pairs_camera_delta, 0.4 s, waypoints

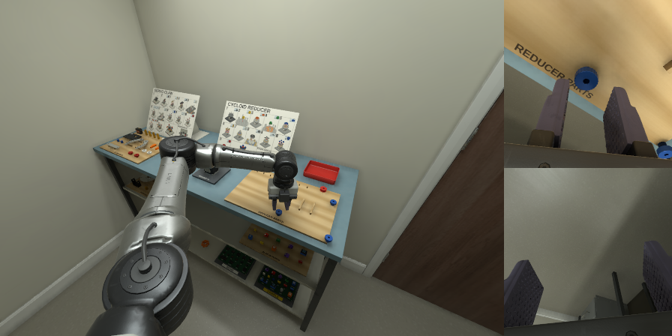R 261 516 -237, 0 82 57, 10 57 -82, 94. L 103 133 706, 0 82 57, 100 -1 2, 35. Base. Head 84 35. Camera 579, 0 -82 -57

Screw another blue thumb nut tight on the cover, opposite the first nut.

R: position x=+0 y=+0 z=+0 | L: position x=-2 y=+25 z=+19 rotation rx=+0.0 ry=+0.3 rz=+0.0 | base forward=+0 left=+0 turn_left=+0.0
